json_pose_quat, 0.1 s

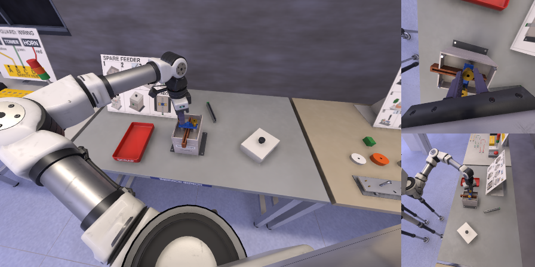R 708 -35 152, 0 0 -100, 99 12 0, 25. Base. Camera 247 -17 581, 64 -14 -75, -22 -98 0
{"arm": {"position": [0.708, -0.035, 0.152], "rotation": [0.002, 0.664, 0.748, 0.001], "gripper": 0.025}, "base": [0.000, 0.000, 0.000]}

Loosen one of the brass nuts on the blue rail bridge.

{"arm": {"position": [0.708, -0.036, 0.152], "rotation": [0.005, 0.657, 0.754, -0.002], "gripper": 0.040}}
